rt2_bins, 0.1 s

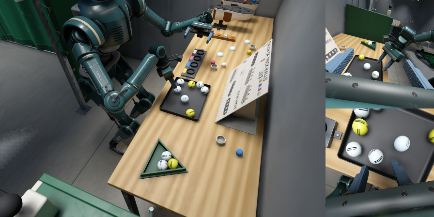R 429 -68 87, 35 16 -92, 56 -83 7, 51. L 480 130 250, 0 -100 -7, -100 -1 3, 110. Base. Camera 690 -840 794, -25 61 -75, 92 38 0

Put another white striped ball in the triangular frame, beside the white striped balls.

0 128 129 128 128 128 128 136 128 128 128 128 128 128 0 128 128 128
